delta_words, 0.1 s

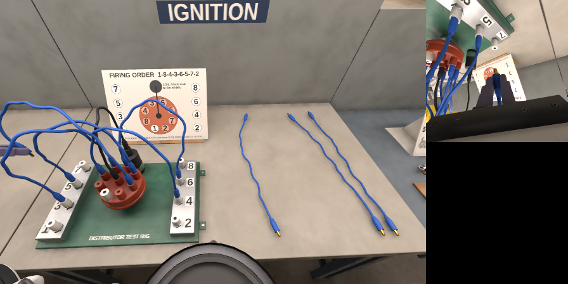R -530 403 344, 45 69 57, -86 16 49, 15. Base. Head -2 47. Camera 634, 0 73 68, 100 0 0

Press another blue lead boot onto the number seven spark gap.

R right 15 down 39 away 23 cw 13 tipleft 5 close 15 B500500500
